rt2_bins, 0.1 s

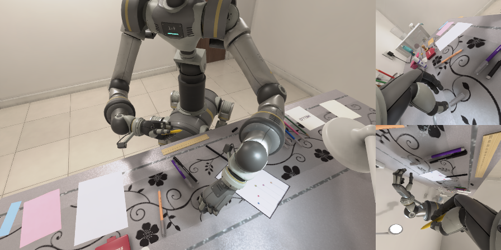R 606 145 182, 24 77 59, -45 63 -63, 1, tips 13 31 105, 20 43 106, 6 46 105, -9 35 51, -18 34 46. L 717 322 53, -3 2 -100, -76 65 3, 24, tips 13 -21 105, 20 -57 105, 5 -58 105, -9 -34 55, -18 -33 50. Camera 981 363 605, -68 -28 -67, -37 93 -2

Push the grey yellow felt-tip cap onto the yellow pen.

0 128 128 128 128 128 128 255 128 128 128 128 128 128 128 128 128 128 128 128 128 128 128 126 128 126 128 128 126 178 128 128 128 128 128 128 128 128 128 128 128 128 128 128 128
